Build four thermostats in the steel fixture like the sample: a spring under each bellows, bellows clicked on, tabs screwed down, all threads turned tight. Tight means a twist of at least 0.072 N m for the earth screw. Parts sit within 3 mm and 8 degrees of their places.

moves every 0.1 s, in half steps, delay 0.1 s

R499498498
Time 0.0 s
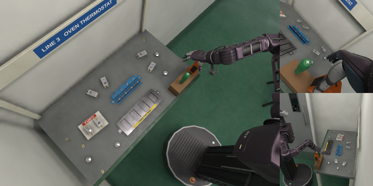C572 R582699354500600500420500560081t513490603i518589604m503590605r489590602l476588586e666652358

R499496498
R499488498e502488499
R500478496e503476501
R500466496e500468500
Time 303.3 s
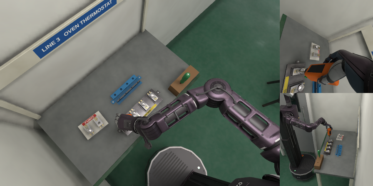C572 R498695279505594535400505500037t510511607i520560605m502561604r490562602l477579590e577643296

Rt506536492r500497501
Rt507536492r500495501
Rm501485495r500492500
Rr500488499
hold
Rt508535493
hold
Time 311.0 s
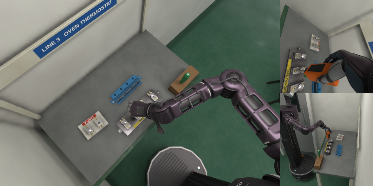C572 R511695293507593536400507501036t514512607i520560605m502560604r488560604l476579590e592641305

hold
hold
Rt502535492
R502514499500502496500
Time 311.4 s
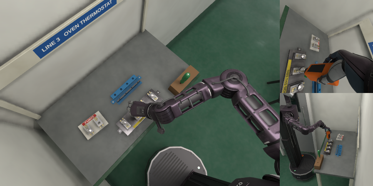C572 R511696292505593535400506500037t510511607i520560605m502561604r488562604l476579590e592641305

R503512501t507536493i499488497r501486497
hold
hold
R505504502499500494500
R505498502499492494500
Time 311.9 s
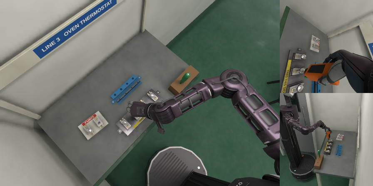C572 R511696292505593536400506499037t510511607i520560605m502561604r488562604l476579590e592641305

R504496500500478496500e511480508
R506496499500468496500
R507496497501464497500
R505494496499466498500
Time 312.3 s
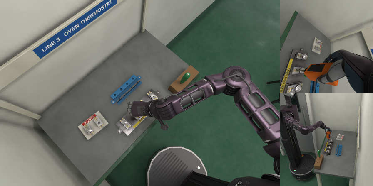C572 R511695293501593536402507483036t515512607i520561605m502561604r488560604l476579590e595638306

R505492496499474498500
R503492496500482500500
R500490496500486500500t497534492
R500490496500488500500t496534492r501491498
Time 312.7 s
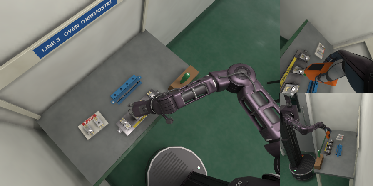C572 R512694293494593535407508464036t519513607i520562606m502560604r488558604l476579590e597636307

R501490497500490500500t495534492
R503494496502492499500
Rr501491497
R500496496500498500500
